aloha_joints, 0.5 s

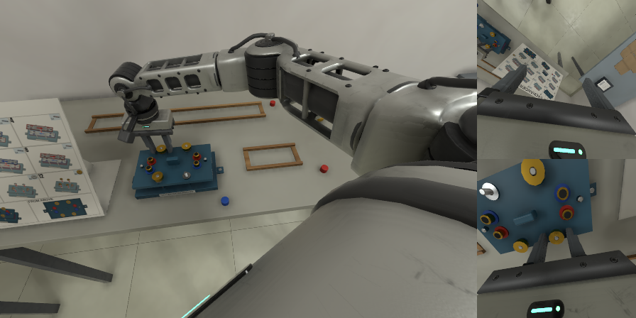R joints 78 16 -92 64 -98 80 -99, 537 -85 897, 0 0 -100, 53 85 0, 37. L joints -21 142 38 63 132 -113 10, 411 368 1353, 0 0 -100, 0 100 0, 110. Torso joints 464. Base. Head -36 52. Camera 101 -44 1330, 50 -36 -79, -59 -81 0
[-0.374, 2.471, 0.671, 1.106, 2.309, -1.974, 0.171, 1.00, 1.367, 0.280, -1.610, 1.118, -1.708, 1.398, -1.731, 0.34, 0.464, 0.000, 0.000, 0.000, -0.630, 0.909]

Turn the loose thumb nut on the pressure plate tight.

[-0.374, 2.471, 0.671, 1.106, 2.309, -1.974, 0.171, 1.00, 1.368, 0.280, -1.613, 1.119, -1.705, 1.395, -1.856, 0.00, 0.464, 0.000, 0.000, 0.000, -0.630, 0.909]
